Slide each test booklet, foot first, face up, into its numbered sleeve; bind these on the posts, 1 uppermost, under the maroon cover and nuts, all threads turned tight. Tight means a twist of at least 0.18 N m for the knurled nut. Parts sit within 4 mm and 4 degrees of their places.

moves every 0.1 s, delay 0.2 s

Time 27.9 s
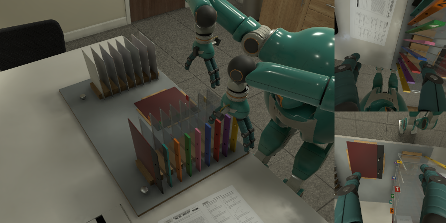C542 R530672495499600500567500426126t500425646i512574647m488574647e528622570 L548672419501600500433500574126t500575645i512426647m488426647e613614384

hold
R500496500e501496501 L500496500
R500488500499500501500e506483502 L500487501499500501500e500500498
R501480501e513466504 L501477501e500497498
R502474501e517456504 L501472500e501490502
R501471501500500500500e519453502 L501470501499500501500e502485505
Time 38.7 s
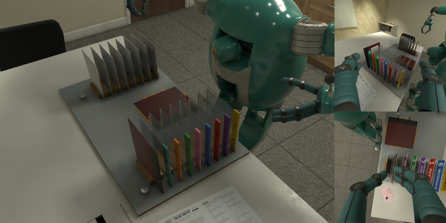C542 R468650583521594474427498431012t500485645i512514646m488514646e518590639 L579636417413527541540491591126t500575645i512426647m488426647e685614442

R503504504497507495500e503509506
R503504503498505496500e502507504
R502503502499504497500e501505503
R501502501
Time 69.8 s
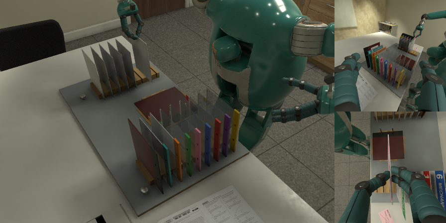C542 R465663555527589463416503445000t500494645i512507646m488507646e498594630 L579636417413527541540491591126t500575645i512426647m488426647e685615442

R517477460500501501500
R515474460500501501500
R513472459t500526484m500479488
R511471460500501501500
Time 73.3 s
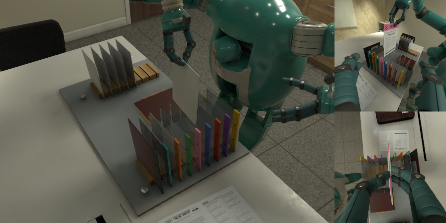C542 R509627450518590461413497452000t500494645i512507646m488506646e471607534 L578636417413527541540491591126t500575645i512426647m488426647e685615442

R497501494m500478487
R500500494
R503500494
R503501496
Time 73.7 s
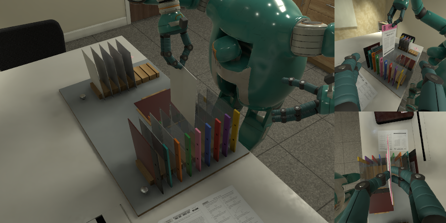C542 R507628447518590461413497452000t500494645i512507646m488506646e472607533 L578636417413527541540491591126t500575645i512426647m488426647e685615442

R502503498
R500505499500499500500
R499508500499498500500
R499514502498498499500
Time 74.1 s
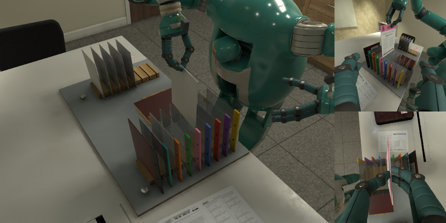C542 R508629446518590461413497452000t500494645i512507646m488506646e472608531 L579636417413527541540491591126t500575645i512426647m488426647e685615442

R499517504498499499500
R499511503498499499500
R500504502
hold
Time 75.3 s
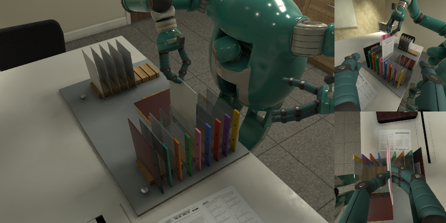C542 R507643448523588458414498449000t500494645i512507646m488506646e467619537 L579636417413527541540491591126t500575645i512426647m488426647e685615442

R503541502
R504540502
R503537502t500519490i500483492m500483491
R502528501t500507497i500494498m500494497
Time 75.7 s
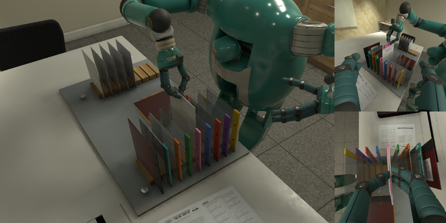C542 R507660449525587458415499448000t500494645i512507646m488506646e465628541 L578636417413527541540491591126t500575645i512426647m488426647e685615442

R502518501t500499500i500501500m500501500
R501508501t500498500i500502500m500502500
Rt500497500i500503500m500503500
Rt500497499i500504499m500504499
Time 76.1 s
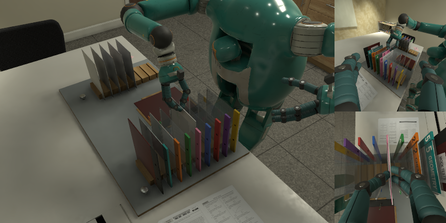C542 R508673450525587458415499448000t500492645i512508647m488508646e464636542 L578636417413527541540491591126t500575645i512426647m488426647e685615442

Rt500495500i500505500m500505500
hold
hold
R500496500t500498500
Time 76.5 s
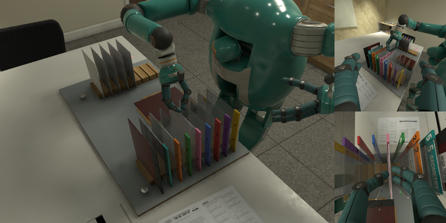C542 R508673450525587458415499448006t500488645i512512646m488512646e464636542 L579636417413527541540491591126t500575645i512426647m488426647e685615442

R499491500
R496486503
R493483508
R489484518
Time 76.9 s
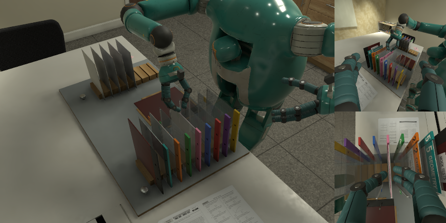C542 R508672450525587458415499448012t500485645i512514647m488514646e464635542 L578636417413527541540491591126t500575645i512426647m488426647e685615442

R485487528e491491529
R480492537e490493539
R477496542501499500500e491496545
R476498545
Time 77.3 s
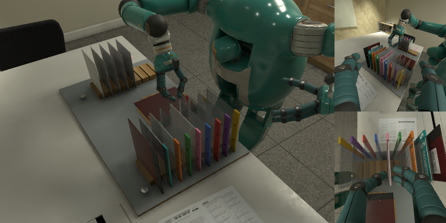C542 R504665457525587458414499448012t500485645i512514647m488514646e462631550 L579636417413527541540491591126t500575645i512426647m488426647e685614442

R476497545
R476499545501500499500
R476500544
R476500544501499500500
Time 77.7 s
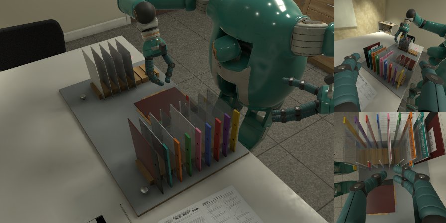C542 R493663477525587458415499448012t500485645i512514647m488514646e459630571 L578636417413527541540491591126t500575645i512426647m488426647e685614442

R476501545
R476502545501499500500
R476502544
R476503544501500499500e521480542
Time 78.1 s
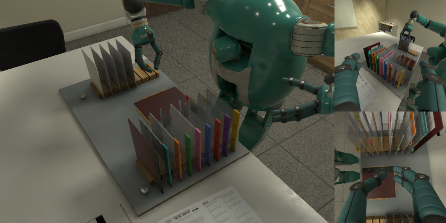C542 R482663497526588459415500447012t500485645i512514647m488514646e462627594 L578636417413527541540491591126t500575645i512426647m488426647e685614442

R475503545
R475503545501500500500
R476504545
R476505545501499500500
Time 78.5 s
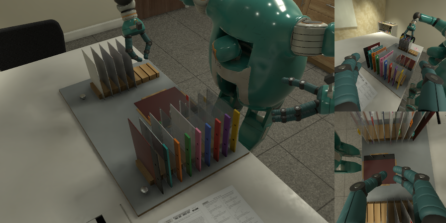C542 R471664517526588460415501447012t500485645i512514647m488514646e471619614 L579636417413527541540491591126t500575645i512426647m488426647e685614442

R475506545
R475506545
R476506545501500500500
R476506545502499500500
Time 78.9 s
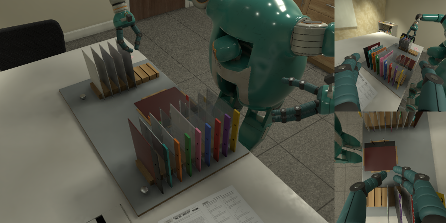C542 R461667537527588461416502446012t500485645i512514647m488514646e483608624 L579636417413527541540491591126t500575645i512426647m488426647e685614442

R476506544
R478506540
R481505535
R487503524
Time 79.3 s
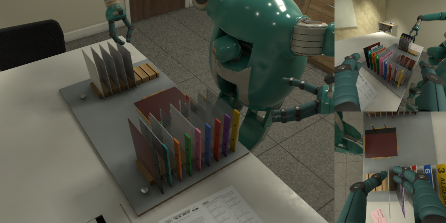C542 R450669557527589462416503445012t500485645i512514647m488514646e489601627 L579636417413527541540491591126t500575645i512426647m488426647e685614442

R493502514
R496501506
R498501503
hold
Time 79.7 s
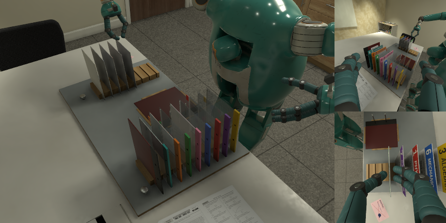C542 R444671569527589463416503445012t500485645i512514647m488514646e490600628 L578636417413527541540491591126t500575645i512426647m488426647e685614442

hold
hold
R500502499
R501506500
R501512501
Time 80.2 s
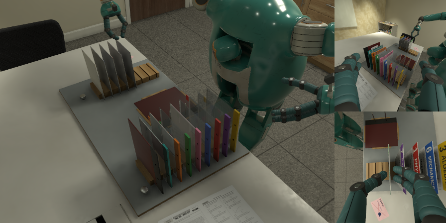C542 R444671570527589463416503445012t500485645i512514647m488514646e490600628 L579636417413527541540491591126t500575645i512426647m488426647e685614442

R501516501
R502519501
R502518501t500504500i500496500m500497500
R501514501i500495500m500496500
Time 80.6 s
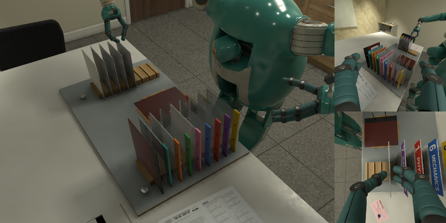C542 R444676570527589463416503445012t500485645i512514647m488514646e489601628 L579636417413527541540491591126t500575645i512426647m488426647e685614442

R501508500t500504500i500495500
R500504500t500504500i500494499m500496500
Rt500504500i500494499m500496500
Rt500504500i500495500m500496500
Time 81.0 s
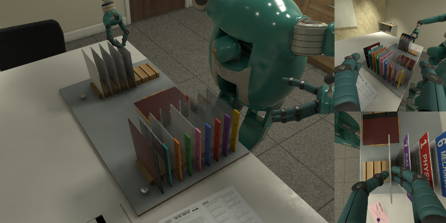C542 R444682570527589463416503445005t500488645i512510647m488511646e488602627 L578636417413527541540491591126t500575645i512426647m488426647e685614442

Rt500499500i500501500m500496500
R500499500t500507497i500495497m500496498
R500497500t500518491i500486493m500489494
R500492500t500527484i500479489m500482490
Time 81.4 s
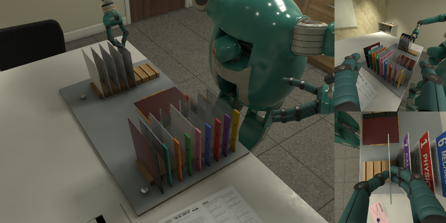C542 R444682570527589463416503445000t500490646i512507647m488507647e488603627 L579636417413527541540491591126t500575645i512426647m488426647e685614442

R500485498t500527483i500478488m500481489
R500479496i500478488m500480489
R504476489
R509476482
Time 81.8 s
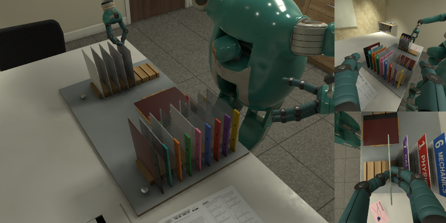C542 R444678570527589463416503445000t500493645i512506646m488506646e489601628 L578636417413527541540491591126t500575645i512426647m488426647e685614442

R516480473
R521483465
R524485461
R525485459
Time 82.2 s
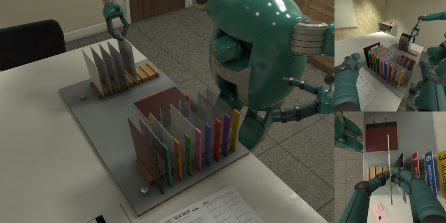C542 R448669562527589463416503445000t500493645i512506646m488506645e490599628 L578636417413527541540491591126t500575645i512426647m488426647e685614442

R525484458
R523483459
R520480460
R517476460500501500500e473525480
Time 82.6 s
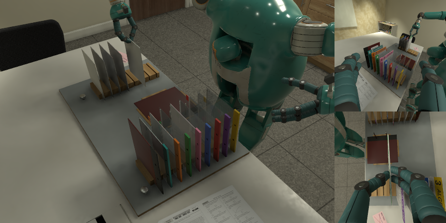C542 R459662544527589463416503445000t500493645i512506646m488506645e487603626 L579636417413527541540491591126t500575645i512426647m488426647e685614442

R514474460
R513472459500501501500
R512471460
R512471460500501501500
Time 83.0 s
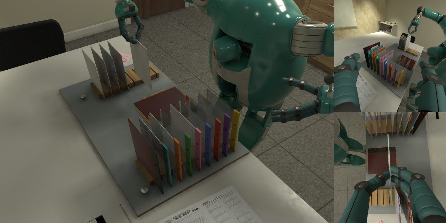C542 R467652526526589463416503446000t500493645i512506646m488506645e475614617 L578636417413527541540491591126t500575645i512426647m488426647e685615442

R512472460500501501500
R512471460499501501500
R512471461499501501500
R512472460500501501500
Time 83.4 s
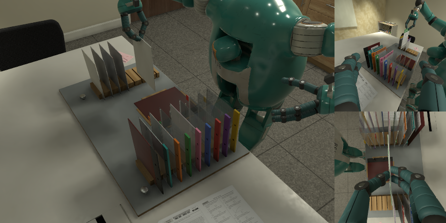C542 R472639508524590463415501447000t500493645i512506646m488506645e464619597 L578636417413527541540491591126t500575645i512426647m488426647e685615442

R514477459500501501500e497485454
R516481459499501501500
R518487458499502501500
R521493456
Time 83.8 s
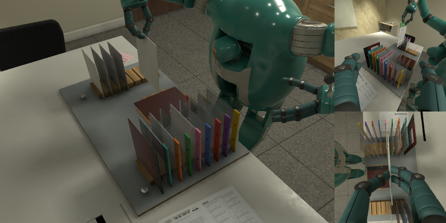C542 R478627491523590463414500448000t500493644i512506646m488506645e460614576 L578636417413527541540491591126t500575645i512426647m488426647e685615442

R522498455500501501500
R523500455
R523501455499501501500
R523501456499501501500
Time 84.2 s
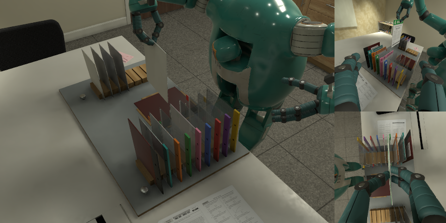C542 R487623471521590462413499450000t500493644i512506646m488506645e463610556 L578636417413527541540491591126t500575645i512426647m488426647e685615442

R521500460499501501500
R518500466499501501500
R512500477
R507500487
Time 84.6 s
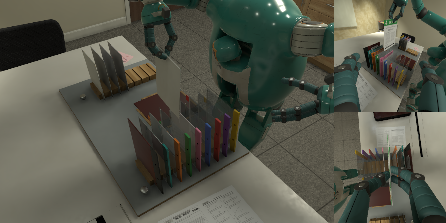C542 R497624452519591462413498451000t500493644i512506646m488506645e469607537 L578636417413527541540491591126t500575645i512426647m488426647e685615442

R503499494
R501500497
hold
R500500500
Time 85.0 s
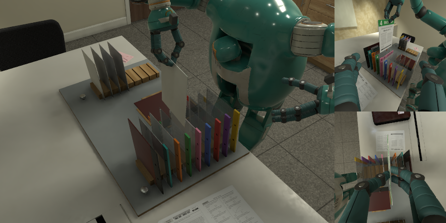C542 R501624445518590462413497452000t500493644i512506646m488506645e473606531 L578636417413527541540491591126t500575645i512426647m488426647e685615442

hold
hold
R500504501
R500508501500500499500
R498509500e498503503
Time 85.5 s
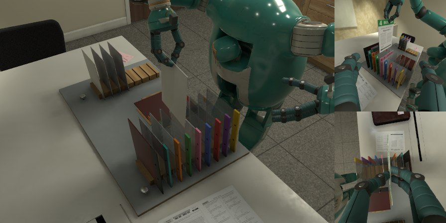C542 R501624444519590461413497452000t500493644i512506646m488506645e473606531 L579636417413527541540491591126t500575645i512426647m488426647e685615442

R497508498e499502502
R496506497
R495506496
R495501495
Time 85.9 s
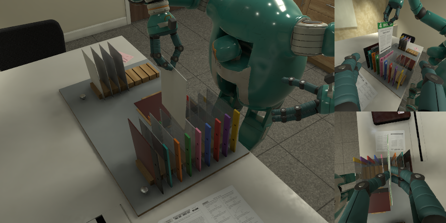C542 R500627444519590461413498452000t500493644i512506646m488506645e472608532 L579636417413527541540491591126t500575645i512426647m488426647e685614442

R497500494
R501500494
R503500494
R502501496
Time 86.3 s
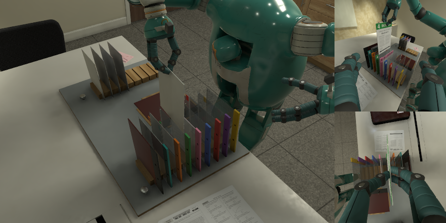C542 R498628442519590461413498452000t500493644i512506646m488506645e473609530 L578636417413527541540491591126t500575645i512426647m488426647e685614442

R501503498
R500505500500499500500
R500508500499498500500t500525485i500477488
R499513502498498499500
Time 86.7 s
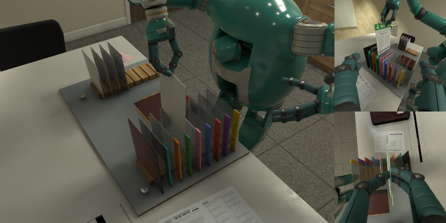C542 R499629440519590461413498451000t500493644i512506646m488506645e474609529 L579636417413527541540491591126t500575645i512426647m488426647e685614442

R499517504498498498500
R499512503
hold
hold
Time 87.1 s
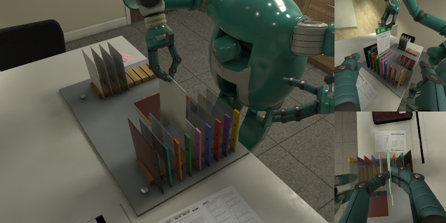C542 R499636441522589460414498449000t500493645i512506646m488506645e472613531 L578636417413527541540491591126t500575645i512426647m488426647e685614442

R500500500
R500501500
R499505501499500499500
R498510502
R497518504499500498500
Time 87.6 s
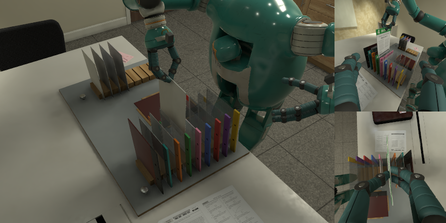C542 R499636441522589460414498449000t500493645i512506646m488506645e471614531 L579636417413527541540491591126t500575645i512426647m488426647e685614442

R497525504499500497500
R498532504499500497500
R500536504e493520510
R502539503500500499500e494519509
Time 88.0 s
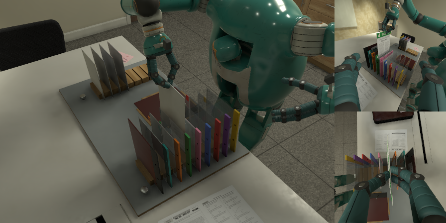C542 R498643442524588459414500449000t500493645i512506646m488506645e468620534 L579636417413527541540491591126t500575645i512426647m488426647e685614442

R503539502
R503539502
R503536502t500519489i500482491m500485493
R502528502t500507497i500494497m500495498
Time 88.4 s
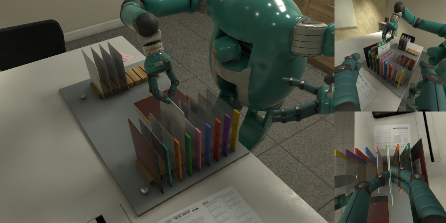C542 R498660444526587458414501449000t500493645i512506646m488506645e466629538 L579636417413527541540491591126t500575645i512426647m488426647e685615442

R502518501t500499500i500501500m500501500
R501509501t500498500i500502500m500502500
Rt500497500i500503500m500503500
Rt500497500i500504500m500504500
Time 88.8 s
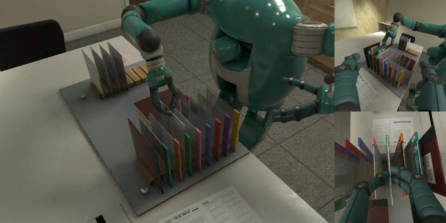C542 R499673444526587458414501449000t500491645i512507647m488507646e466637539 L578636417413527541540491591126t500575645i512426647m488426647e685615442

Rt500495500i500505500m500505500
hold
R500499500i500503500
R500496499
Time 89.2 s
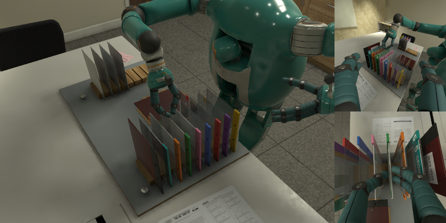C542 R499674444526587458414501449007t500487645i512511647m488511646e465637540 L579636417413527541540491591126t500575645i512426647m488426647e685615442

R499492500
R497486503
R494482509
R489483518500499500500
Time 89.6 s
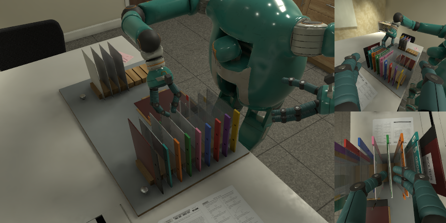C542 R499672444526587458414501449012t500485645i512514647m488514646e465636539 L578636417413527541540491591126t500575645i512426647m488426647e685615442

R484487528
R479493537
R477496542501500500500e489496543
R476498545e492495546
